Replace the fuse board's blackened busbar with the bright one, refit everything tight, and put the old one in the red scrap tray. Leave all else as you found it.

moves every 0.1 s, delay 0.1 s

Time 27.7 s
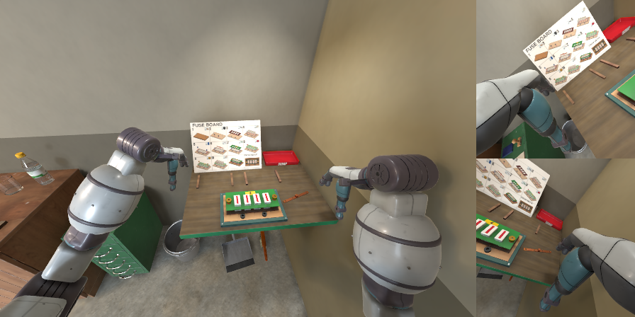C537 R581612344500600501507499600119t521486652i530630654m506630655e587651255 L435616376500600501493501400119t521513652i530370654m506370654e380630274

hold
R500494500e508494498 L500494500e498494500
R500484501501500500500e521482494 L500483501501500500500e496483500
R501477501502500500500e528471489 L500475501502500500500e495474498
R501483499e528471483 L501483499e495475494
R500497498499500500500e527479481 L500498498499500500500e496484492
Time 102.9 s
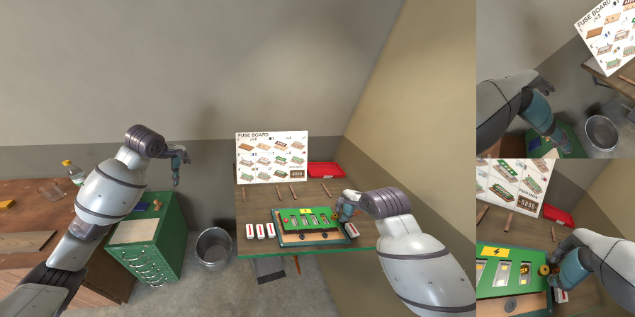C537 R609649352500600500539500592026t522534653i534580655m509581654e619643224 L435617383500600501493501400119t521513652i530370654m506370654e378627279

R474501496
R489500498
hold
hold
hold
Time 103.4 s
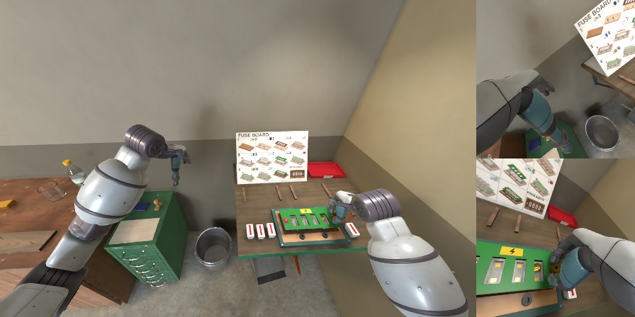C537 R602649350500600500539500592026t522535653i534581655m509581654e617645225 L435617383500600501493501400119t521513652i530370654m506370654e378627279

hold
R500499503
R503499505
R512499505
R520500505
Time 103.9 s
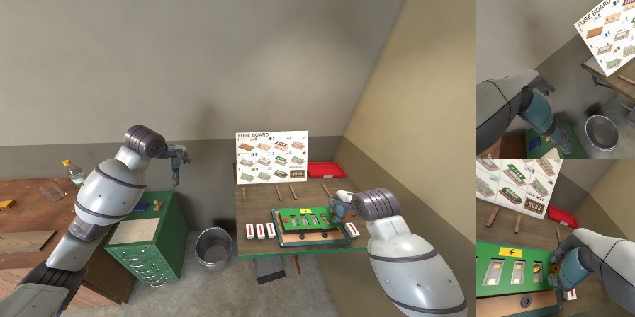C537 R602649351500600500539500592026t522535653i534581655m509581654e618644226 L435617383500600501493501400119t521513652i530370654m506370654e378627279

R520500511
R514500519
R501500523t500504500
R489501522
R479500512
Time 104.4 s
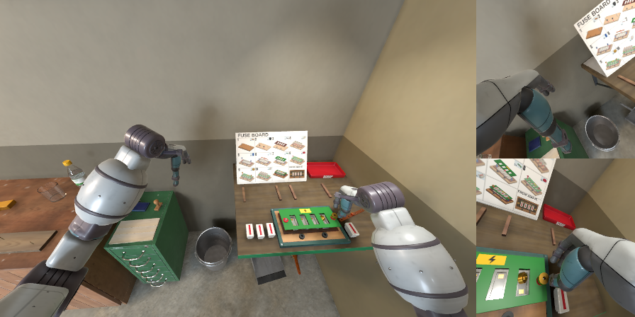C537 R608649359500600500539501592025t519536653i534581655m509581654e618643234 L435617383500600501493501400119t521513652i530370654m506370654e378627279

R475500500501501500500t503499500
R478500488t502498500
R486500479t501496500
R500499477
R511500480t499498500
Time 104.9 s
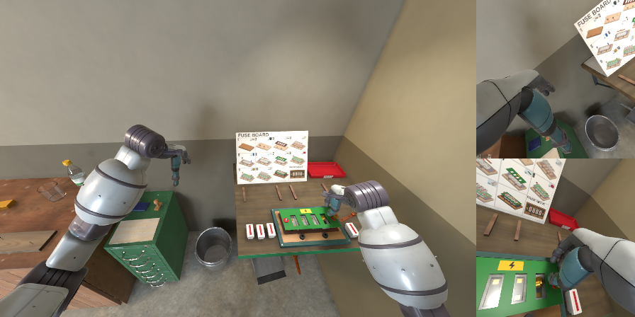C537 R599649356500600501539499592025t522536653i534581655m509581654e616645230 L435617383500600501493501400119t521513652i530370654m506370654e378627279

R520501489
R523501498
R522500502t499501500
R514500500
R492501497
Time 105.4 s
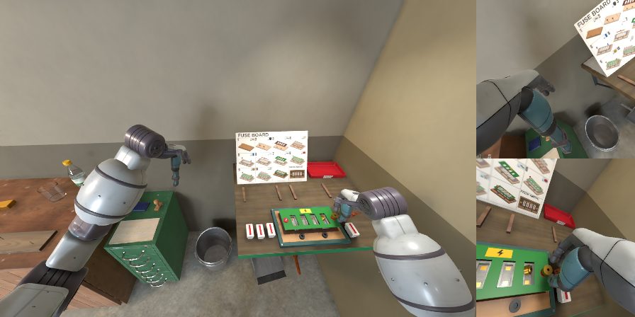C537 R609649352500600500539500592027t521534653i534581655m509581654e619643225 L435617383500600501493501400119t521513652i530370654m506370654e378627279

R472501495
R474501496
R489500498
hold
hold
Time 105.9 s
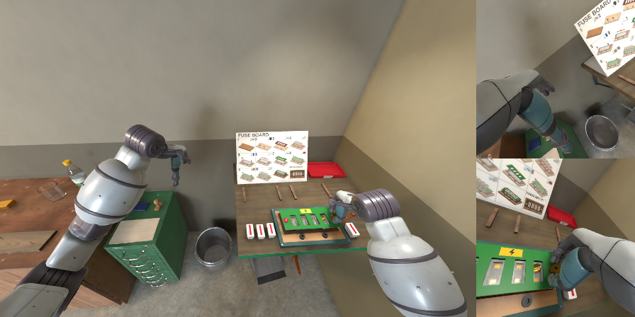C537 R602649351500600500539500592026t521535653i534581655m509581654e617645225 L435617383500600501493501400119t521513652i530370654m506370654e379627279

hold
hold
R499498500
R500498501t500501500i500497500m500499500
Rt500505500i500494500m500496500
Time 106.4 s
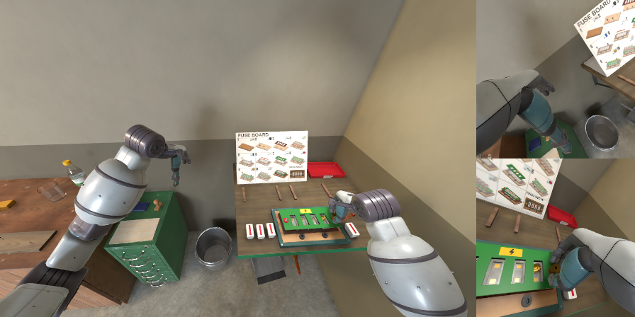C537 R601649351500600500539500592026t521535653i534581655m509581654e617645225 L435617383500600501493501400119t521513652i530370654m506370654e378627279

Ri500494500
R500499500t500504500i500494499m500496500
Rt500501500m500496500
Rt500499500i499499500m500495500
Rt501503499i499498499m500500499
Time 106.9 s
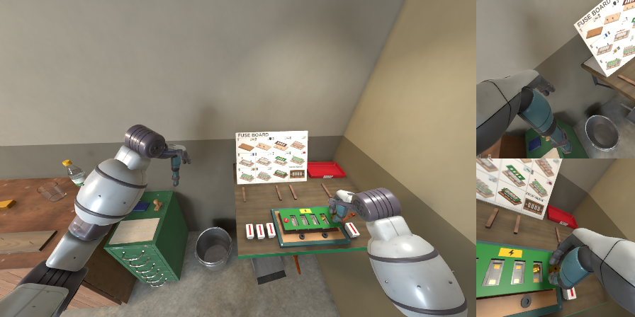C537 R602649351500600500539500592018t521538653i534575655m509576655e617645226 L435617383500600501493501400119t521513652i530370654m506370654e378627279

Rt501509498i499496499m500498499
Rt501512497i499494498m500498498
Rm500497499
R500500500500496500500m500496498
R500501500499477500500
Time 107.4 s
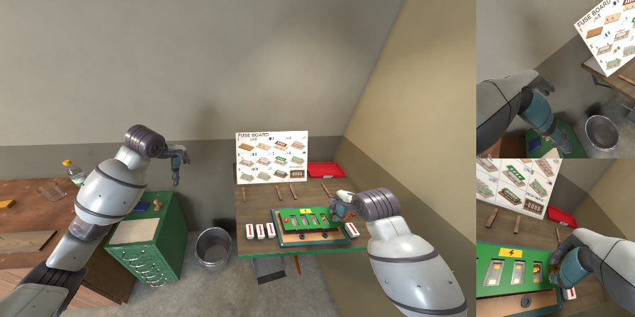C537 R601649351500600500539500592015t521540653i534575655m509577654e617645225 L435617383500600501493501400119t521513652i530370654m506370654e378627279

R501501499499457500500i499494498m499495498
R502500499500447501500t502510497
R501498499500448502500t500512496i499493498m500495498
R501496500500465502500i499492498
R499494500500485502500t495510497
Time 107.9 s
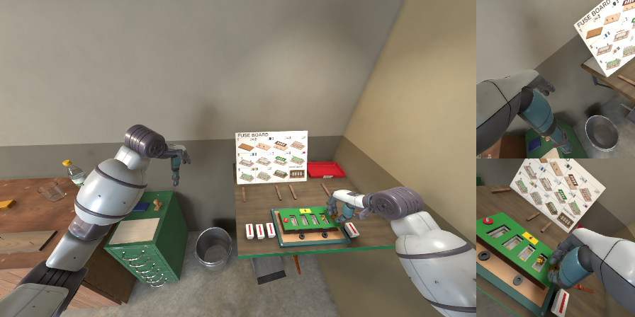C537 R602649351502600500465501594012t526542652i534576655m508574653e638627222 L435617383500600501493501400119t521513652i530370654m506370654e378627279

Ri498490497
hold
Rt496508498i499493498m500497499
Rt499506498i499496498
Ri499496499
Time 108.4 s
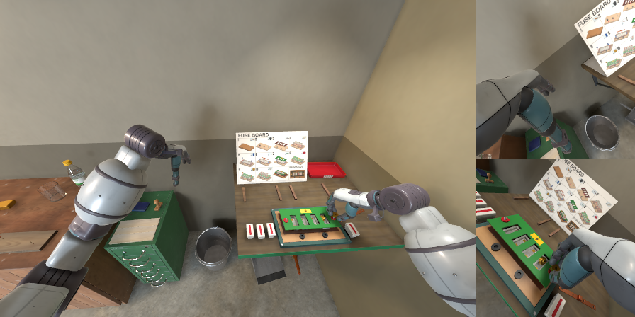C537 R602647351500600500459500591013t520541653i534573654m509576654e639627223 L435617383500600501493501400119t521513652i530370654m506370654e378628279

Rt500507498
Rm500496499
R501500500
R501500500
hold
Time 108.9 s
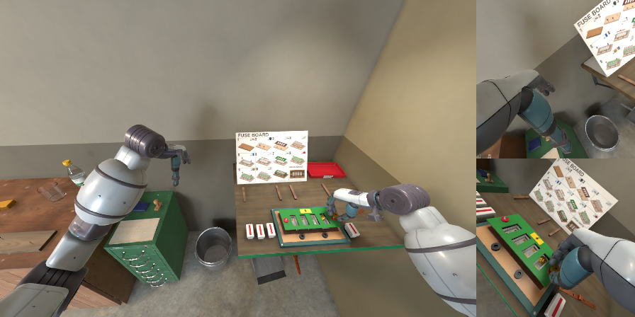C537 R602648351500600500459500591014t520541652i534573655m509576654e639627223 L435617383500600501493501400119t521513652i530370654m506370654e378627279

hold
R502492503500503500500
R506485507500506500500
R516486519500512500500
R525495530500517500500
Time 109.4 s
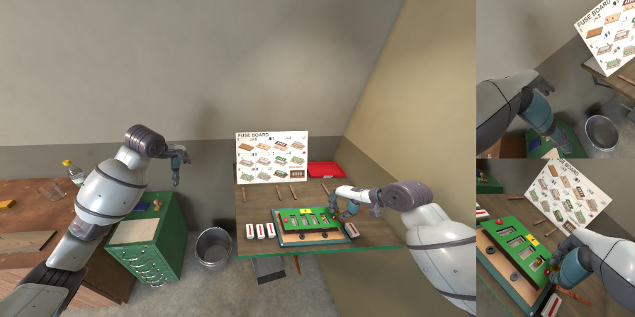C537 R605643354500600500468500595014t520541652i534573655m509576654e639626226 L435617383500600501493501400119t521513652i530370654m506370654e378627279

R532503538500519500500e489507527
R535506541501519499500t501509498i499495498m500495498
R535509542501519499500t501510498m500494498
R535513541501519499500t502511497i499494498m500494497
R534519540501519499500
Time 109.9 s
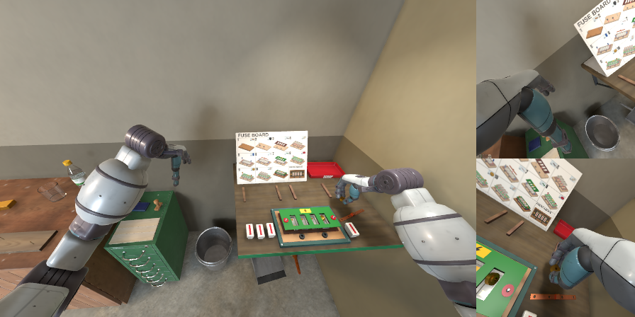C537 R622647375499600499501501600013t520541653i534573654m509576654e633629242 L435617383500600501493501400119t521513652i530370654m506370654e378627279

R532524537501518498500
R524530529501516498500
R516532520501513499500
R509529510501508499500
R504520504501504499500
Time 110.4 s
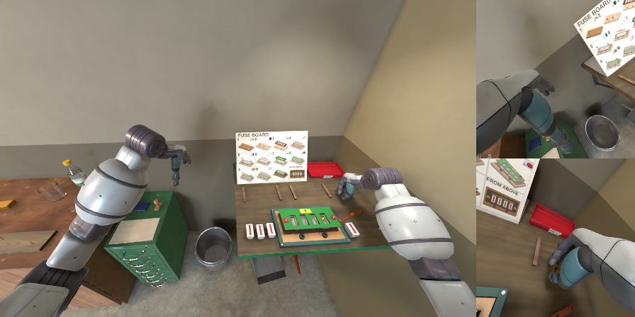C537 R633661389499600499526501597013t521541653i534573654m509576654e625633251 L435617383500600501493501400119t521513652i530370654m506370654e378627279

R501511500
Rt500507498i499496498m500497499
R500501500
R500501500500500499500i499496499
Rm500496499
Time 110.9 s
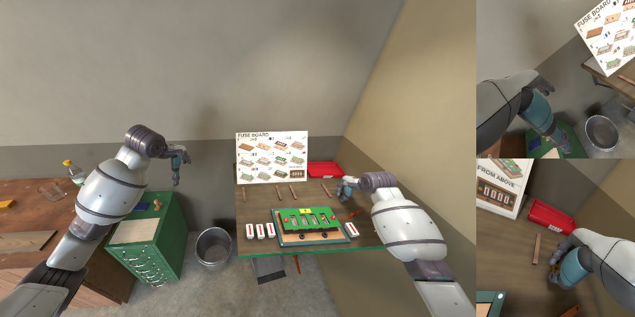C537 R633664389500600500527500596013t521541653i534574654m509576654e624634251 L435617383500600501493501400119t521513652i530370654m506370654e378628279

R500500500
Rt500505499i499497499m500497499
Rt500502500i500499500m500499500
Rt500499500i500501500m500500499
Rm500501500
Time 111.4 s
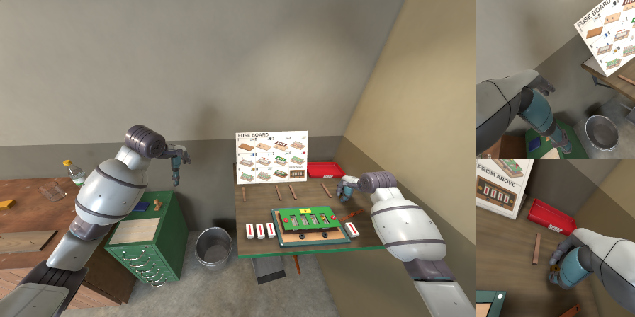C537 R633664389500600500527500596015t521540653i534574655m509576654e625634251 L435617383500600501493501400119t521513652i530370654m506370654e378628279

Rt500499500i500501500m500501500
Ri500502500m500502500
Rt500497500i500504500m500504500
Rt500493500i500511500m500508500
Rt500493500i500512499m500509500
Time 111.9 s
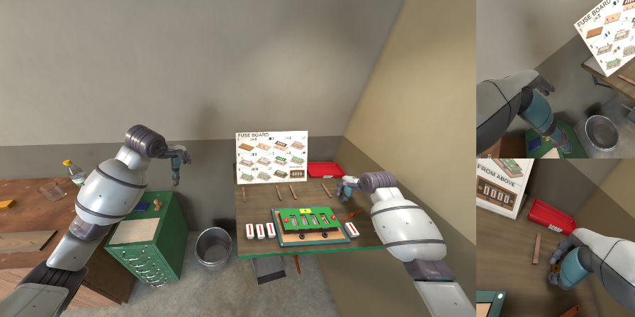C537 R633664389500600500527500596023t521536653i534579655m509581654e624634251 L435617383500600501493501400119t521513652i530370654m506370654e378628279

Ri499511499m500505500
Rt500497500i499504500m500501500
Ri499499501
Ri500497501m500499501
Ri500497500
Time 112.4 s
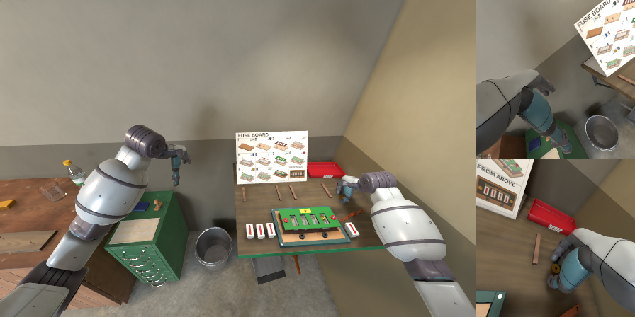C537 R633664389500600500527500596035t521531653i533587655m509586654e624634251 L435617383500600501493501400119t521513652i530370654m506370654e378627279

Ri500498500
Ri500498500
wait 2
R500498500
R500494500t501498501i500502500m500502500
R500489500t501495501i500506500m500505500
R499485500t500492500i500509500m500509500
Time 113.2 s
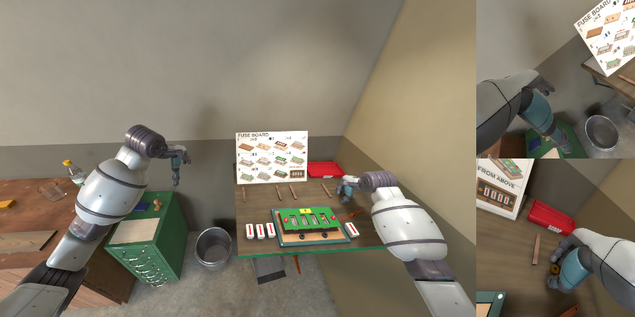C537 R633662389500600500527500596037t521529654i534586655m509587655e625633251 L435617383500600501493501400119t521513652i530370654m506370654e378627279

R498480499500499500500t500490500i500511500m500510500
R495477498500498500500t500488500i500511500m500511500
R489477493500497500500t500488500i500511500m500511500
R482480489500496501500t500488500i500511500m500511500
R477484486499496501500t500488500i500512500m500511500
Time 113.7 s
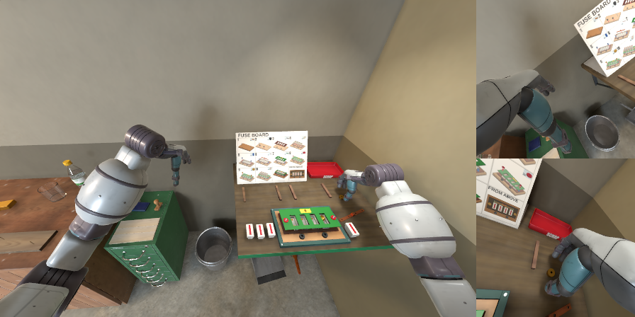C537 R629651386500600500523500597070t521513654i534603655m509604655e627631251 L435617383500600501493501400119t521513652i530370654m506370654e378628279

R475487485499496500500t500488500i500512500m500511500
R474490484499495500500t500488500i500511500m500511500
R474492484499495501500t500489500i500511500m500511500
R474493485499496501500t500491500i500508500m500509500
R473495484500496500500
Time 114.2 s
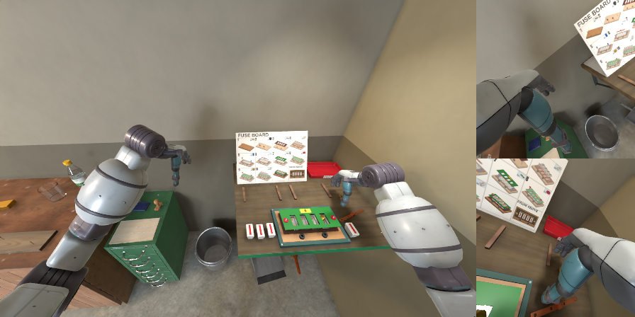C537 R615646378500600500516500599106t521494654i534622655m509621655e628633246 L435617383500600501493501400119t521513652i530370654m506370654e378628279

R473496483500496500500
R473496484499496501500
R473497484499496501500
R473498484499496500500
R473498483499496500500
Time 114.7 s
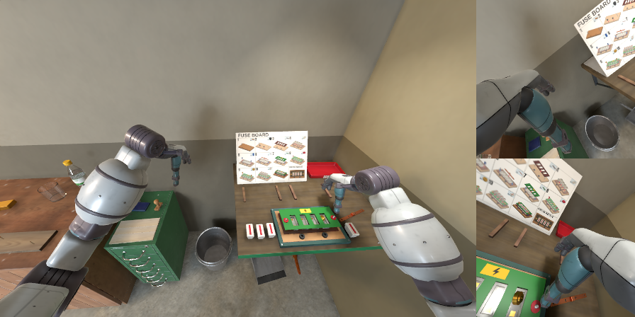C537 R602644369501600500509500600110t521492654i534623655m509623655e627635241 L435617383500600501493501400119t521513652i530370654m506370654e378628279

R473499483499496501500
R473500483499496501500
R473500484500496501500
R472501484500496500500
R472503483499496500500
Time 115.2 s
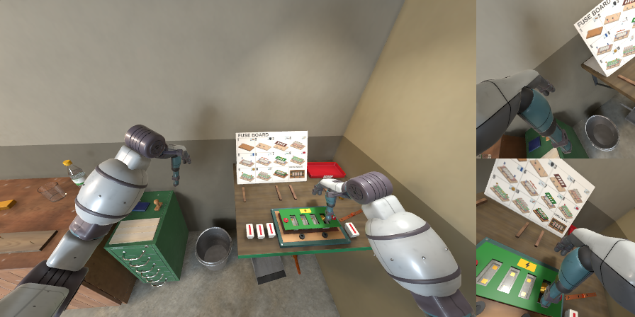C537 R587644360500600500502500600110t521493654i534623655m509623655e625638237 L435617383500600501493501400119t521513652i530370654m506370654e378628279

R473504483499495500500
R475505484499495501500
R479508487499495501500
R484512490500496501500
R491516494500497500500
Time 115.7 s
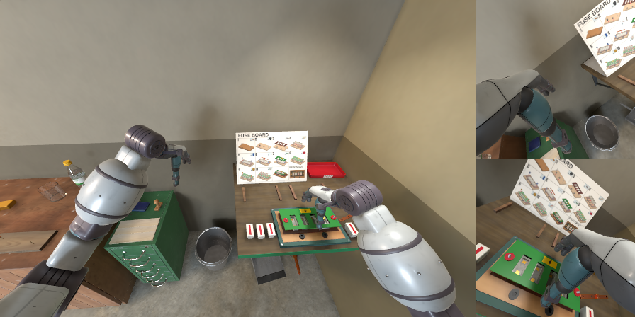C537 R576647352500600499493501600110t521493654i534623655m509623655e623640232 L435617383500600501493501400119t521513652i530370654m506370654e378628279

R497517498
R500514500
R500511500
R500506500
hold
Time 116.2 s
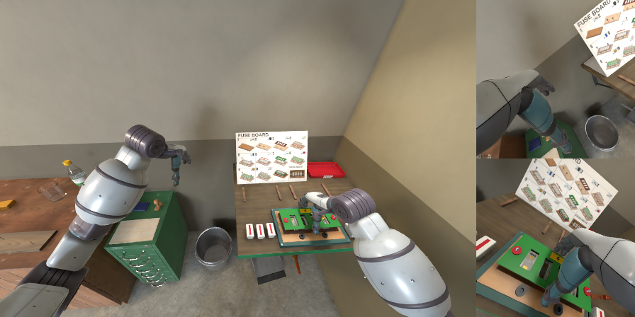C537 R575654352500600499492501600110t521493654i534623655m509623655e622641229 L435617383500600501493501400119t521513652i530370654m506370654e378627279

R500500500
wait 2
R499501500499500500500
R499502501m500499500
Rt500503500i500496500m500496500
R500501501
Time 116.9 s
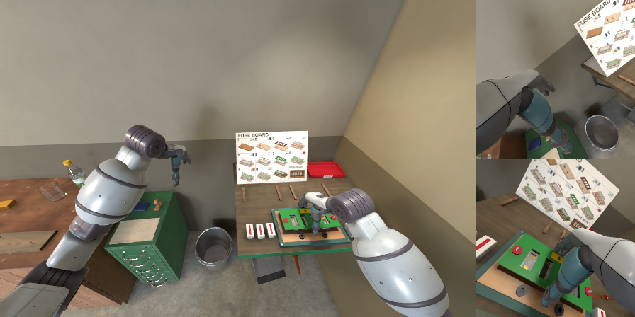C537 R574654352500600498492502600108t521493654i534622655m509622655e621641230 L435617383500600501493501400119t521513652i530370654m506370654e378628279

Rm500496499
Rt500502499i500497499m500496499
Rt500503500i500497500m500496500
Rt500503500i500496500m500495501
Ri500495500m500495500
Rt500499500i500501500m500500499
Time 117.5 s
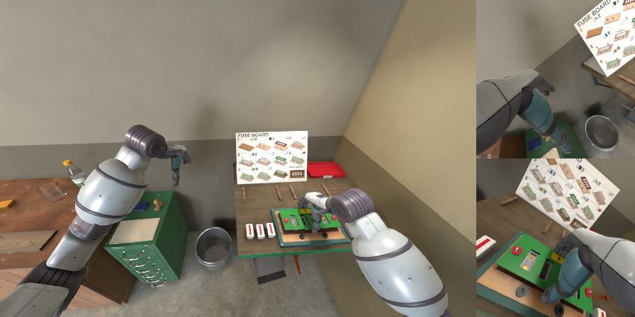C537 R574654352500600498492502600098t521497653i534616655m509615655e621641230 L435617383500600501493501400119t521513652i530370654m506370654e378628279

Rt500507501i500499501m500498500
Rt500515502i500495501m500495500
Rt501520502i499491501m500491500
Rt501517501
R500497500
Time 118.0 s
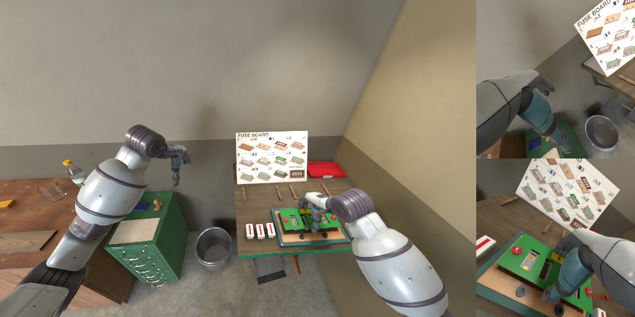C537 R574654352500600498492502600095t521500654i534615655m509615654e621641230 L435617383500600501493501400119t521513652i530370654m506370654e378628279

R500493500
R500489500t500516501
R500489500
R500490500
R500491500
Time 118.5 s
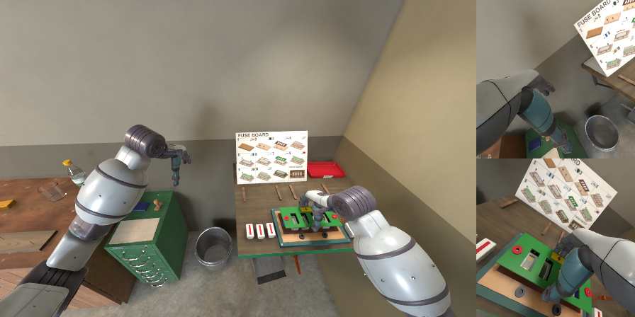C537 R575650352500600498492502600095t521500654i533615655m509615654e622640232 L435617383500600501493501400119t521513652i530370654m506370654e378627279

R500494500
hold
R500500500499500500500
hold
hold
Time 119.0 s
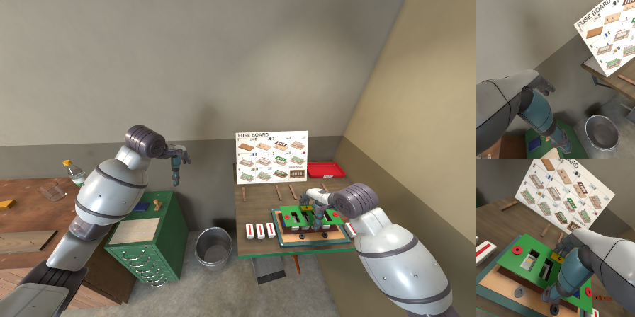C537 R575648352500600497492503600095t521500654i533615655m509615654e622640233 L435617383500600501493501400119t521513652i530370654m506370654e378628279

R502497504
R505494510
R509494519501500500500e498499514
R513496525
R516499531
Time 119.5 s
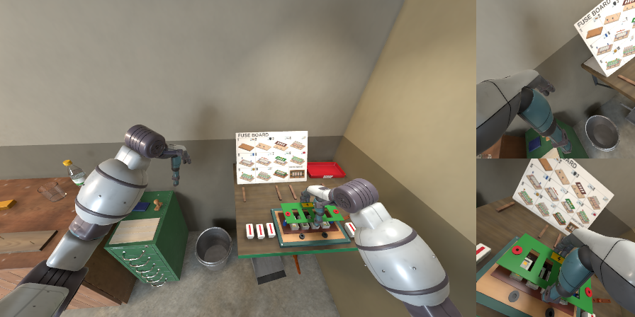C537 R577647358500600498492502600095t521500654i533615655m509615654e622639239 L435617383500600501493501400119t521513652i530370654m506370654e378628279

R518500535501501500500
R518503537
R518504537502500500500
R518506537
R519508536
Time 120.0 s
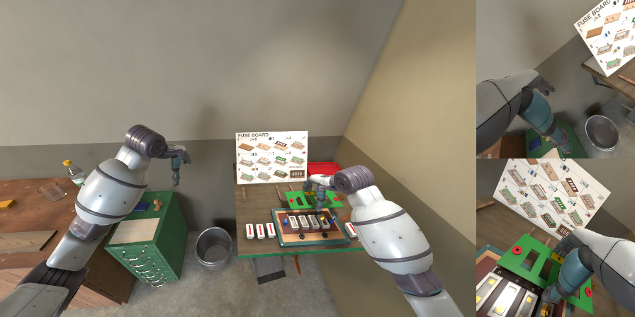C537 R586648376500600499492501600095t521500654i533615655m509615654e621636251 L435617383500600501493501400119t521513652i530370654m506370654e378627279

R518511535
R517515533502500500500
R514518528
R511520522
R507520515
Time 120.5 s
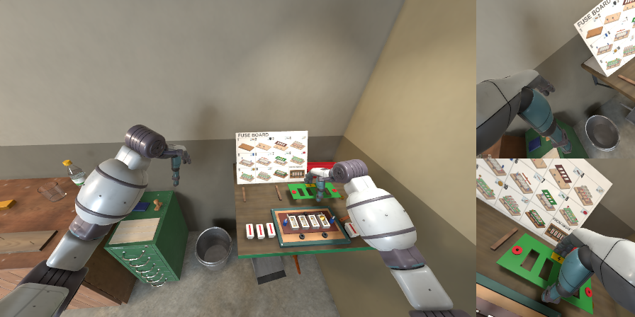C537 R594655393499600499492501600095t521500654i533615655m509615654e618634261 L435617383500600501493501400119t521513652i530370654m506370654e378627279

R504520508
R502518503
R501513500501500499500
R500507500
hold
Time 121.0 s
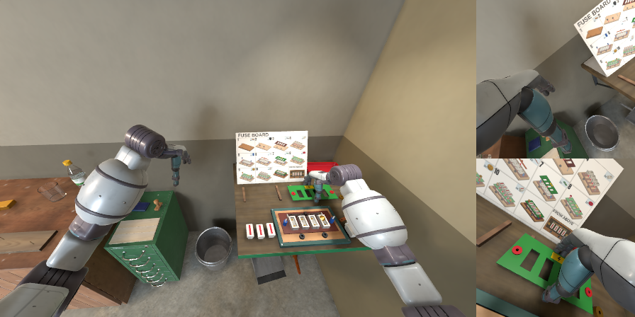C537 R596663397500600500492500600095t521500654i533615655m509615654e616636260 L435617383500600501493501400119t521513652i530370654m506370654e378627279

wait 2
Rt499512501i500494500m500493500
Rt500504500i500498500m500498500
Rt500499500i500501500m500501500
hold
R500501500i500501500m500501500
Rt500500501i500501500m500501500
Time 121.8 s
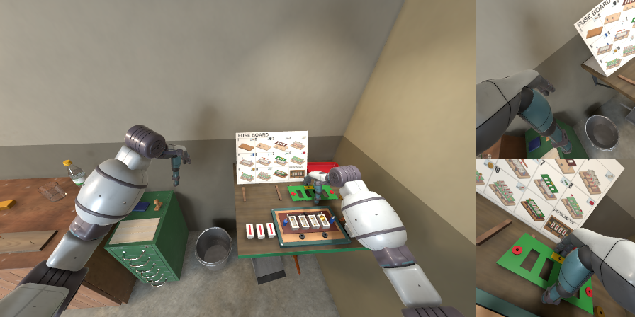C537 R596664397500600501492499600099t521497654i533617655m509617654e616636260 L435617383500600501493501400119t521513652i530370654m506370654e378628279

Rt500498500i500503500m500503500
Rt500496500i500504500m500504500
Rt500497500
Rt500499500i500501500
Rt501500500i500501500m500504500
Rt501497499i500504500m500506500
